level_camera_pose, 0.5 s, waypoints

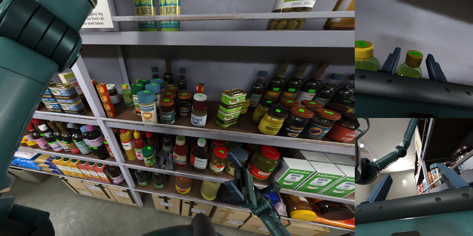R 171 357 221, -62 -75 24, 34 1 94, 100. L -29 -207 588, 18 0 98, 98 -1 -18, 55. Base. Head 10 35. Camera 1441, 0 57 82, 100 0 0
R543589305438425524534501594100 L493448397518500598598499482055 B500500500 E500500

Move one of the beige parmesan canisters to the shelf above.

R543590305 L491448390518500598598499482055
